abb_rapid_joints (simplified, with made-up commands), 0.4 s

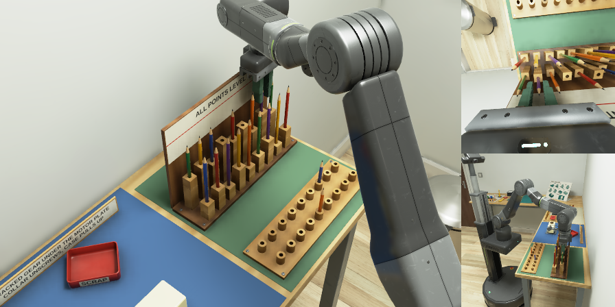R joints 11 50 49 0 81 -24, 684 -185 155, 0 1 -100, -23 97 1, 20. Torso joints 456. Base. Camera -34 456 890, 57 -44 -69, -61 -79 -1
MoveAbsJ [10.9,50.5,48.8,0.3,80.9,-24.4], v10, fine, tool0;
g_MoveTo 19.9;
Set_torso [455.6];
Set_base [0.0,0.0,0.0];

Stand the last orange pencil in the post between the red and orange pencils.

MoveAbsJ [10.9,47.9,45.5,0.3,86.7,-24.3], v150, fine, tool0;
Set_base [-0.1,0.0,0.0];
